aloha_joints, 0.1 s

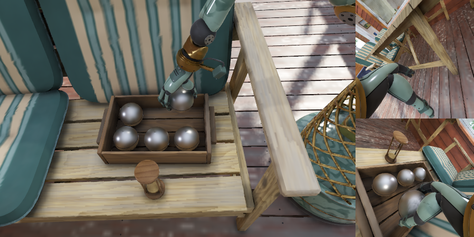R joints 143 37 -25 101 -30 -4 9, 370 -413 450, -17 7 -98, 89 -42 -18, 64, tips 14 3 105, 18 78 106, 3 79 105. L joints 142 11 -19 85 39 -25 -51, 498 295 569, 0 0 -100, -100 0 0, 81, tips 13 10 103, 18 -89 104, 3 -89 105. Torso joints 247. Camera 633 -100 948, -35 -45 -82, -73 68 -7
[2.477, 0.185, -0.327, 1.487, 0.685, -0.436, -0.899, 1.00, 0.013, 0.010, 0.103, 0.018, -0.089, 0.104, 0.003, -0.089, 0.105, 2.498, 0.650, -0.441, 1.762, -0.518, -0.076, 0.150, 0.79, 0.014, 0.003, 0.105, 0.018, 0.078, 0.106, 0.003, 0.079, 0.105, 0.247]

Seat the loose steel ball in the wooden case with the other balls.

[2.477, 0.186, -0.326, 1.487, 0.685, -0.435, -0.900, 1.00, 0.013, 0.010, 0.103, 0.018, -0.089, 0.104, 0.003, -0.089, 0.105, 2.501, 0.644, -0.442, 1.766, -0.516, -0.076, 0.153, 0.60, 0.015, 0.040, 0.099, 0.017, 0.051, 0.104, 0.004, 0.064, 0.104, 0.248]
